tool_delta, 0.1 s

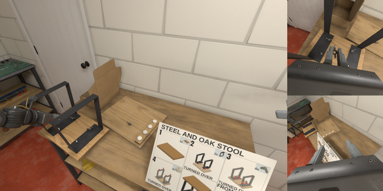R 391 256 280, -47 57 67, 82 0 57, 70. L -479 548 538, 21 68 70, 96 0 -29, 14. Base. Camera 727, 0 60 80, 100 0 0

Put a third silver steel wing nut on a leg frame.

R500501500 L465497529504500496486 B500500500
